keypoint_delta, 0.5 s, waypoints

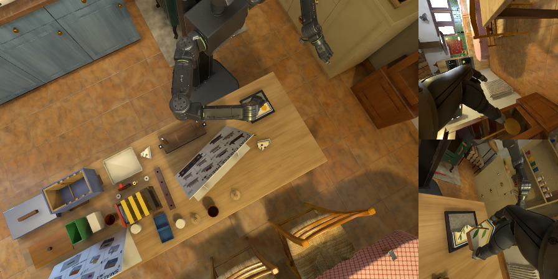R 231 1149 371, 20 98 -9, 39 1 92, 47, tips 13 -2 105, 13 79 106, 5 38 52, -9 36 47, -18 35 43. L 657 1213 684, 76 64 11, -14 0 99, 54, tips 12 7 104, 12 -85 105, 5 -36 62, -8 -34 55, -18 -33 50. Base. Camera 2203, 0 98 17, 100 0 0

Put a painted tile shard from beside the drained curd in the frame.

R509507518519499521489499499t501520501i501480501m500500500r500500500l500500500 L499500500501499495500499504t500500500i500501500m500500500r500500500l500499499 B500500500
